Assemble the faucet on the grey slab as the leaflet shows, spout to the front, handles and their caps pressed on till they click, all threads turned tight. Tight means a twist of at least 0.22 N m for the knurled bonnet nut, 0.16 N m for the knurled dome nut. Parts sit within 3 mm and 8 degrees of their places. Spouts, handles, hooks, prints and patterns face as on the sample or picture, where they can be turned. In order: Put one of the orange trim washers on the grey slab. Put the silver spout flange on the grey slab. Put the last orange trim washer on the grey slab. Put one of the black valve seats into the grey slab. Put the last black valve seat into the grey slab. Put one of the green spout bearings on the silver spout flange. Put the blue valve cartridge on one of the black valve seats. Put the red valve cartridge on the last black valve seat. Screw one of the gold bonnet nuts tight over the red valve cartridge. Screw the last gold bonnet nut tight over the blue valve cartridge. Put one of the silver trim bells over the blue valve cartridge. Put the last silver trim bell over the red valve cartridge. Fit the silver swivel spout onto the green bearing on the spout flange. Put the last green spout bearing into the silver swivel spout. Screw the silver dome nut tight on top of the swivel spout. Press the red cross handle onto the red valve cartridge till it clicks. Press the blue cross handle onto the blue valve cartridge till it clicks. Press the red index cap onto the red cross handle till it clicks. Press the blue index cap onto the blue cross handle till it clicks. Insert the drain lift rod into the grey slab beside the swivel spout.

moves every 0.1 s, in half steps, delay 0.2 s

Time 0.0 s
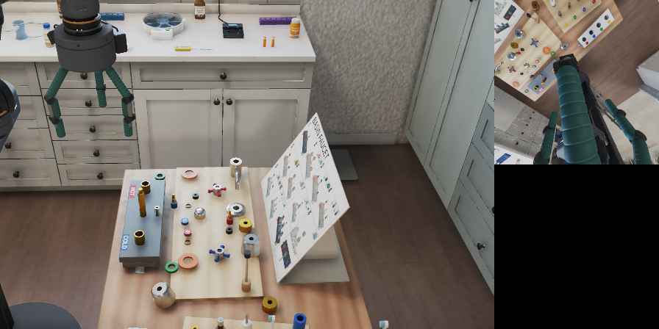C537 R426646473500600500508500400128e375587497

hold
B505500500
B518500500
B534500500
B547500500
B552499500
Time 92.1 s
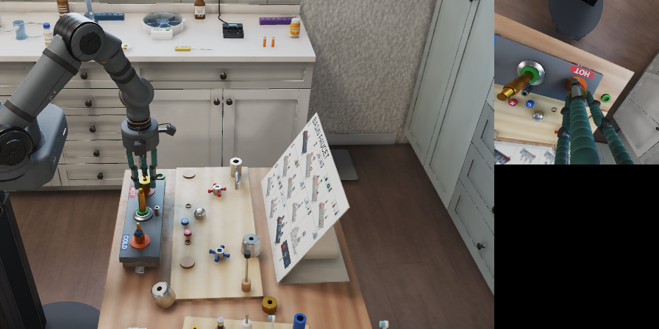C537 R428751560500600500411500546037e404630535

R500500500500418500500
R500500500500396500500
R500500500500392500500
R500500500500392500500e506496503
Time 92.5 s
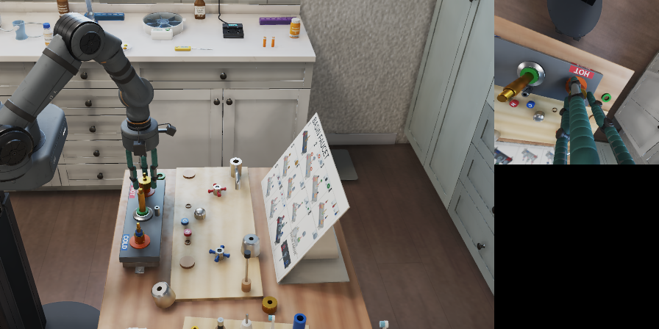C537 R428751560500600500405500530043e405629535

R500500500499394498500
R500500500499394498500
R500500500500392500500
R500500500498392501500
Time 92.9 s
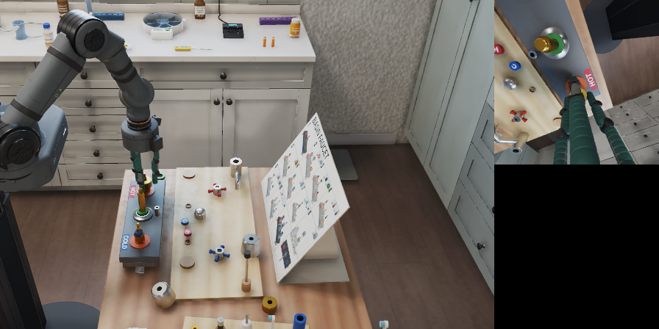C537 R428751560500600500412500453043e406628537

R500500500500394500500
R500500500500394500500
R500500500500394500500e504500503
R500500500500394500500
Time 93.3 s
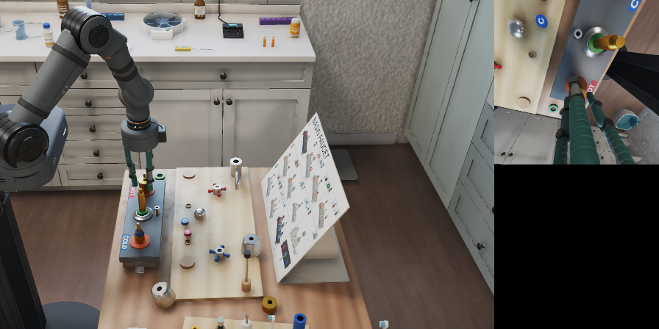C537 R428751560500600500472500404043e409626538

R500500500500392500500
R500500500500392500500
R500500500498394501500
R500500500500394500500
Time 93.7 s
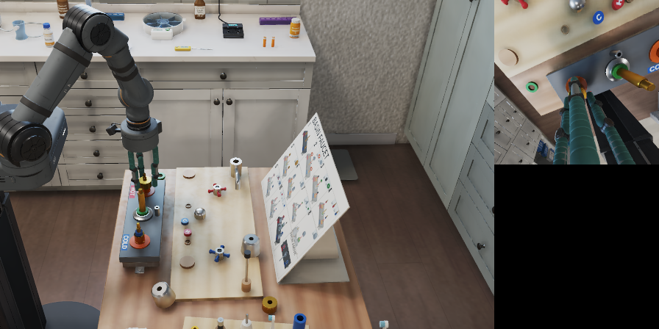C537 R428751560500600501549500413043e410625539

R500500500500392500500
R500500500500392500500
R500500500499400498483
R500500500499434498500
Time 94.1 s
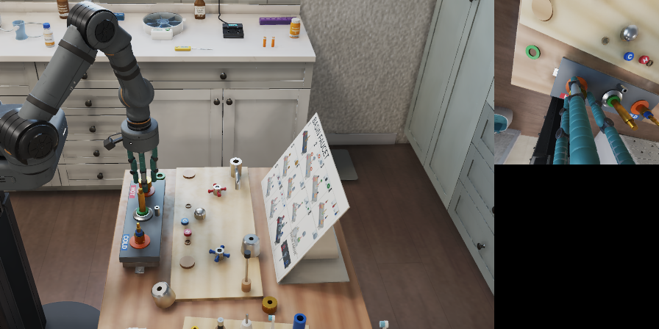C537 R428751560500600500596500473043e412624540

R500500500500478500500
R500500500500536500500e495502496
R500500500500582500500
R500500500500604500500
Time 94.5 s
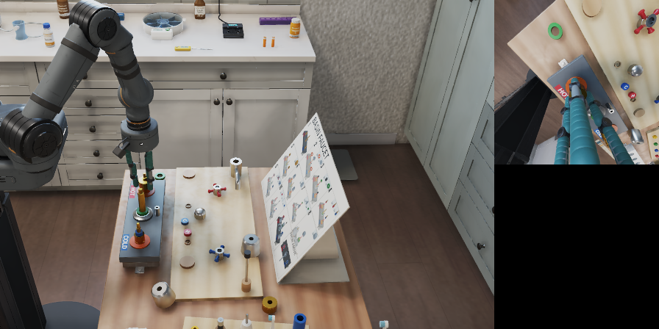C537 R428751560500600500598500522036e413624541

R500500500500606500500
R500500500500606500500
R500500500500606500500e487508489
R500500500500608500500
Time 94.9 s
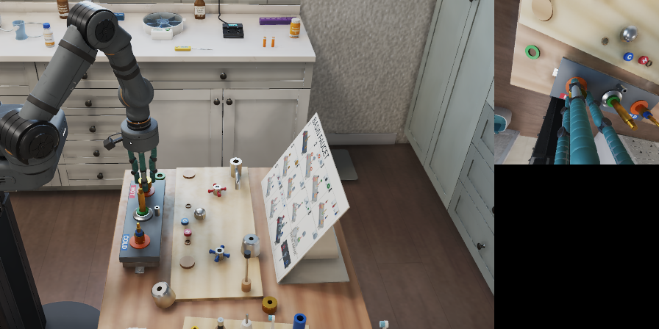C537 R428751560500600500590500456035e411625541

R500500500500608500500
R500500500500606500500
R500500500500606500500
R500500500500606500500
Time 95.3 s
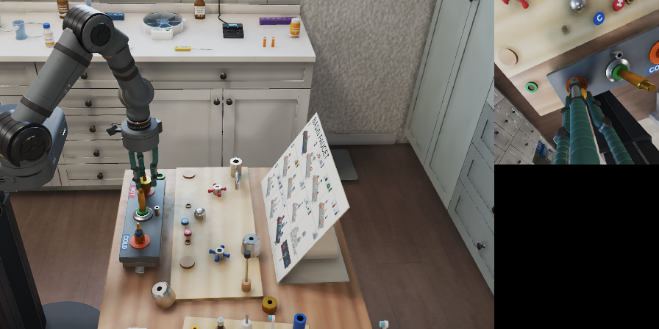C537 R428751560500600500531500405035e409626539

R500500500500606500500
R500500500502606499500
R500500500502600499500
R500500500500564500500
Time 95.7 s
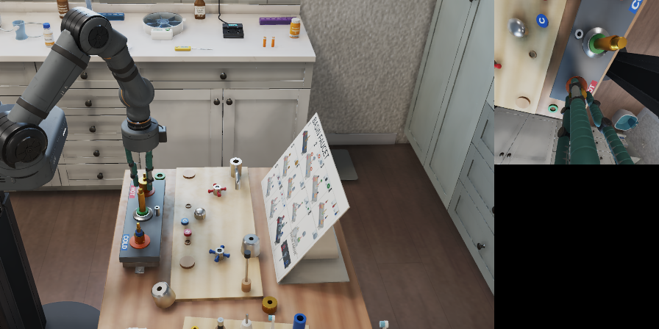C537 R428752560500600500455500411035e408627538

hold
hold
hold
R500500500500502500510
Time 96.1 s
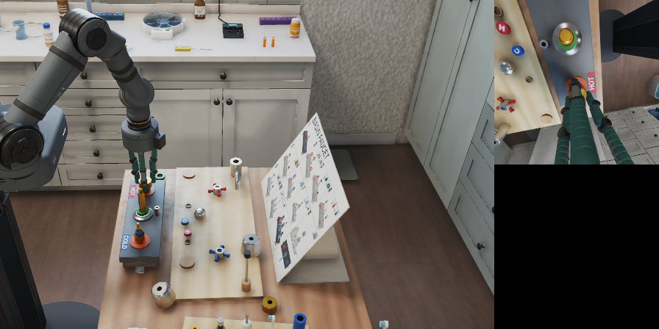C537 R428752560500600500420500440035e407628537

hold
R500500500500502500500
hold
hold
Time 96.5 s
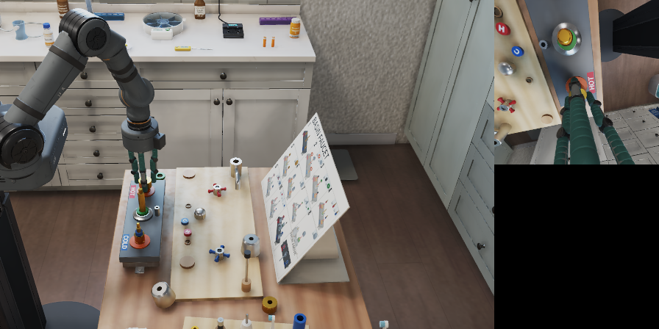C537 R428752560500600500419500441043e407628537

hold
R500476500
R500450500
R506424494
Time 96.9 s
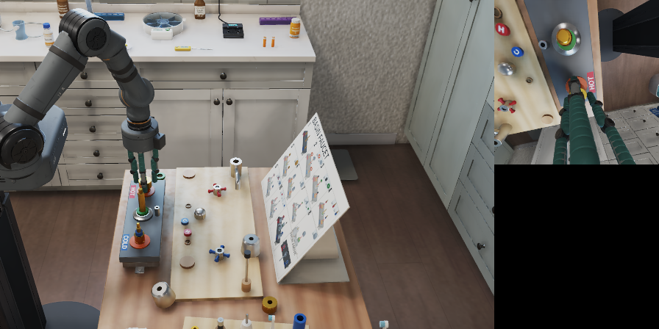C537 R428751560500600500419500442045e407628537

R515412485500496500506
R532422466499478498500
R547446449497456499500
R563470433496442497500
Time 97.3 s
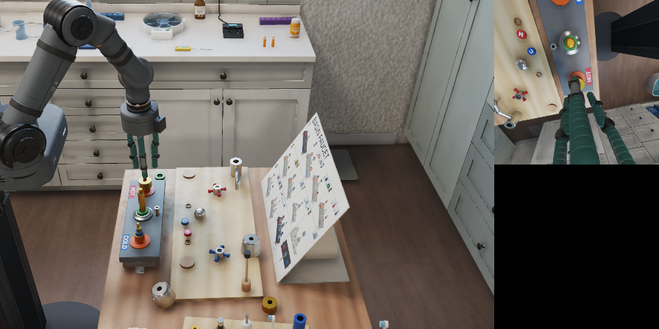C537 R430735558501600501421501439048e403619530

R574488423496436497500
R575496417496436497500
R575498417498436497500
R576498419497436495500
